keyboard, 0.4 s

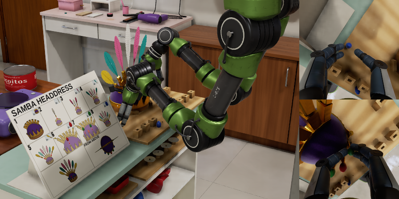R 3 709 1844, -1 98 19, 97 -3 25, 6, tips 0 -10 144, 12 11 145, -12 15 146. L -110 752 1602, -34 94 1, 2 0 100, 24, tips 0 21 145, 12 -20 147, -12 -20 146. Base. Camera 816, 0 39 92, 100 0 0

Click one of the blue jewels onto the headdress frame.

R> x6 L> a7 f19 w1
